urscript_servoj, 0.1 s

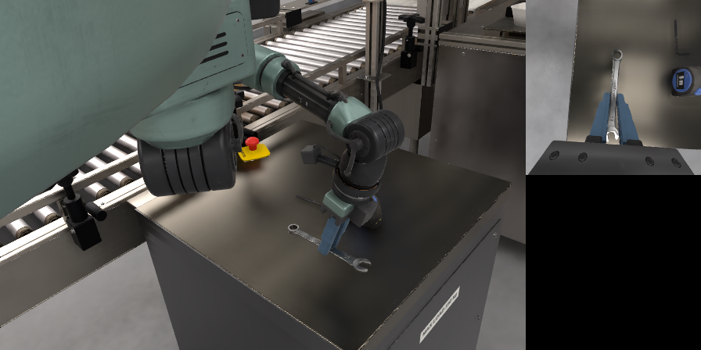R joints -48 96 104 143 -84 -97 -5, 286 -7 916, 0 34 -94, 100 -1 0, 13. Torso joints 575. Camera -175 -388 1420, 56 65 -51, 71 -70 -10
servoj([-0.8344, 1.6680, 1.8233, 2.4937, -1.4581, -1.6913, -0.0834])
rq_move(215)
set_torso([0.575])

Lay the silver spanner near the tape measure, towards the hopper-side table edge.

servoj([-0.8608, 1.7240, 1.7182, 2.3803, -1.5510, -1.7076, 0.0670])
rq_move(255)
set_torso([0.574])
